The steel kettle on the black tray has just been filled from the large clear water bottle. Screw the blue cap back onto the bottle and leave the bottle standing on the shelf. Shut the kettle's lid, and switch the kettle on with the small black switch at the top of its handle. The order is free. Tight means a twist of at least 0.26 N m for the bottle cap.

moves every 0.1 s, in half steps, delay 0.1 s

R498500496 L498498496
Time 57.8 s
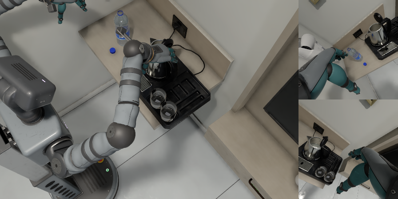C565 R513733396500600500581500559096t515488623i521606624m504606625r487607622l472604602e485697314 L427738459500600500419500441096t515512623i521394624m504394625r487393622l472396602e347717431

R502502499502500499500 L499502498499498498500
R504504505504500498500 L503510501499494494500
R510508513505500498500 L506520508498490486500
R517512523507500497500 L507532515495484478500
R523518531511500495500 L509544520492478473500
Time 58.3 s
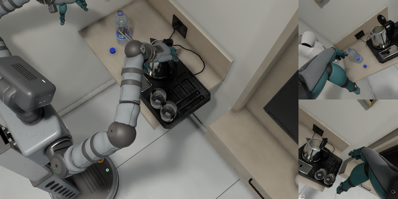C565 R515734398501600503581497559096t515488623i521606624m504606625r487607622l472604602e486698315 L428742461508600498423505436096t515512623i521394624m504394625r487393622l472396602e346721432

R526522539515500493500 L514552522491474467500
R530522541516500491500 L516556521492474464500e524658524
R530524541516500491500 L516558521492472464500e534654507
R529524540515500493500 L514560522491470465500
R529522540515500493500 L513558523491472465500
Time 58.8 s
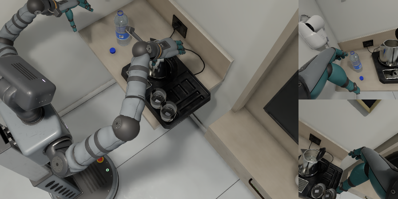C565 R523740411508598515580484558096t515488623i521606624m504606625r487607622l472604602e489702321 L434757468541591496447521418096t515512623i521394624m504394625r487393622l472396602e350758438

R529522540516500493500 L513558523490472463500
R528524542516500493500 L514558522492472464500
R530524541516500493500 L514558522492472464500
R528524542516500491500 L516560521491472465500
R530522541516500491500 L517560523491470465500
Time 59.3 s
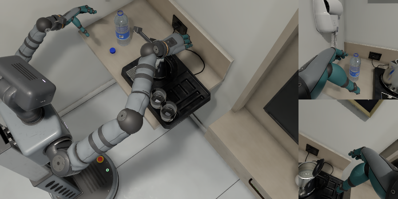C565 R531746423513595528578473556096t515488623i521606624m504606625r487607622l472604602e491709329 L438771475568573503476526406096t515512623i521394624m504394625r487393622l472396602e355787425

R529524540515500493500 L517560523491470465500
R529524540515502493500 L518560520492472464500
R528524542516502491500 L518560520492472464500
R524522539514500492500 L519558522491472465500e565540435
R521518532513500494500 L522558525491472467500e568528447
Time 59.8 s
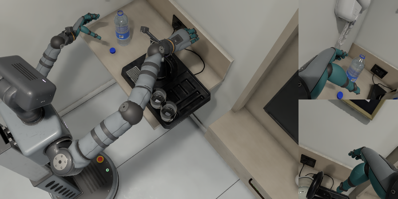C565 R540753436520589540576460550096t515488623i521606624m504606625r487607622l472604602e490719339 L444787483586547519511519402096t515512623i521394624m504394625r487393622l472396602e368805405

R517512523511500495500 L523556527493470470500e571520457
R510508513507500497500 L526554528495470474500e575512466
R503504503 L525548526496474477500e582506472
L523542522498478481500
R498500495502500499500 L516532517498482486500
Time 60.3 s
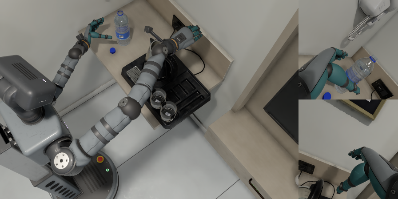C565 R545757443523585547575453547096t515488623i521606624m504606625r487607622l472604602e489726346 L452803493588522542542504409096t515512623i521394624m504394625r487393622l472396602e387810393

L511520510498488490500
L504510505
L500502500499498498500
hold
hold
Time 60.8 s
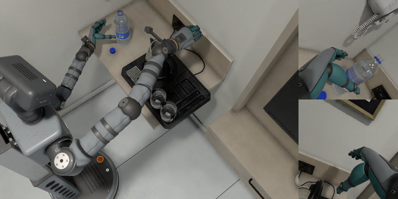C565 R545757444524585547574453547096t515488623i521606624m504606625r487607622l472604602e489726346 L454807495586517548549500413096t515512623i521394624m504394625r487393622l472396602e398809390

hold
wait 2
R494498492 L498496496
R493498490 L498496495e499500503
Le500500504
hold
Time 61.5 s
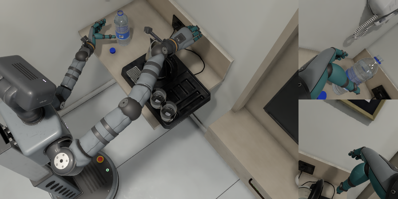C565 R545756443524585548575453547096t515488623i521606624m504606625r487607622l472604602e489726346 L454807495586517548549500413096t515512623i521394624m504394625r487393622l472396602e398809390

hold
R493510499502500499500 L508500503
R485520505504500498500 L519500507e516492517
R474528516508500499500 L533502514e524488524
R468530526512500497500e493526519 L542504520e534484531
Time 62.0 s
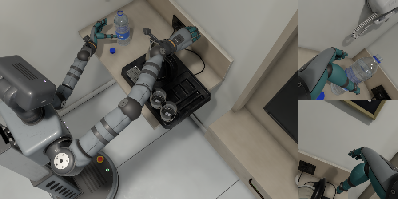C565 R543759445524584549574451546096t515488623i521606624m504606625r487607622l472604602e489726346 L457807497586517548549500413096t515512623i521394624m504394625r487393622l472396602e399809391

R458524532514498496500e492530521 L548506524e542480534
R454516534518498496500e491534519 L548506524t500498501i500502501m500503500r500503500l500502501e546476534
R454516534520498495500e494546520 L542504520t500497501m500501500r500505500l500503502e544474528
R458522532520500495500e492558521 L535502515t500486503i500507502m500504500e539474524
R466528526515500495500e487562524 L524500509t500497501i500503501m500503500e530478517
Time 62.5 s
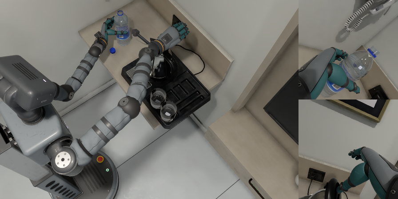C565 R532765456527574562572442539096t515488623i521606624m504606625r487607622l472604602e488734350 L470809504586517548549500413096t515510624i521396625m504395625r488397622l472398603e408804399

R472534521510500498500e480556524 L512500503t500491502i500505501r500504500l500504502e520486511
R481536515e475540527 L504500500t500484502i500509502m500505501r500505500e512492508
R485534511e472524526 Lt501470501i499515503m500507501r500504500e509494505
R489528505e475516522 L498496496t501469500i499516503m500508501
R493526499e481512515 Lt501474498i499518502m500507500r500501500l500501501
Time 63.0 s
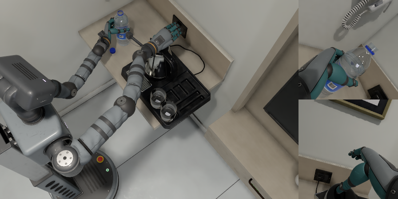C565 R526774462528570566571439535096t515488623i521606624m504606625r487607622l472604602e483745356 L473810505586517548549500413076t515493627i521402626m504403626r488402622l472402606e412801401

R497526497e481514515 Lt501478498i500522502m500505500r500502500l501502501
R497524497e481516515 Li500522501r500503500
R494520496e485516511 Lt501478497i500517500m500503499
R493512494e490510507 Lt501475496i500515499m500505499r500504500l500503501
R496506495
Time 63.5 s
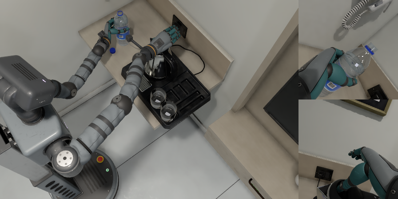C565 R526780463528570566571439535096t515491624i521606624m504606625r487607622l472604602e480747358 L473810505586517548549500413066t515490626i521409627m504408626r488405622l473404607e412801401

R498494496t500496499 L499498498t501474495i500517499m500508499r500505500l500505502
R503474492497500499500t500495498 Lt501473494i500519499m500510499r500505500l500505502
R510454482496500500500t500495498e519482485 Lt501472494l500507502
R524456465492500501500t500499500e531484471 Lr500505500l500501500
R539476450488502503500t500501501e533488467 Lt501471495m500507500l500502501
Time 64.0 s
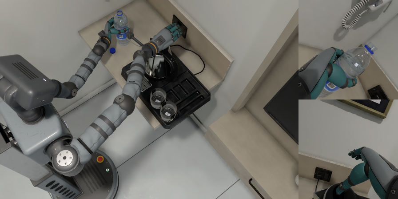C565 R527774461527572564571441537096t515486622i521606624m504606625r487607622l472604602e482743356 L473810505586517548549500413063t516490625i521412626m504411625r488409621l472409609e412801401

R550490440486502502500 Li500515500l500503501
R554498436484500503500
R552500437483500506500 L497496497
R550502440485500505500
R538500452488500503500
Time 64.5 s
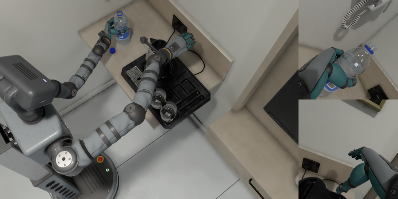C565 R542773445524582552574450545096t515487623i521606624m504606625r487607622l472604602e492737345 L473810505586517548549500413063t516489625i521412626m504411625r488409621l472409608e412801401

R523502468492502501500
R508500483496502500500
hold
R497500493 L498496496
Lt500471495r500505500l501502501
